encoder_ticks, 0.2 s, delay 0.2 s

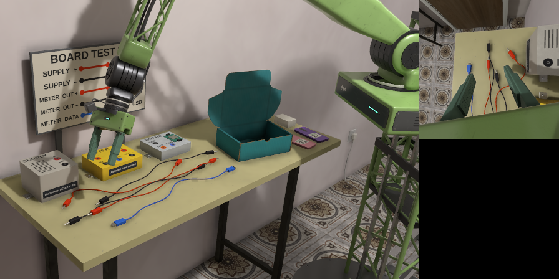R joints -3 59 100 84 25 52, 944 142 934, 26 44 -86, 79 -61 -7, 60. Torso joints 857. Base. Camera 878 1272 1502, -18 -90 -40, -98 16 8
2019,2716,3191,3009,2336,2639,60,857,0,0,2048

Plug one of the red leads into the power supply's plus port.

2022,2727,3216,3242,2356,2448,60,857,0,0,2048
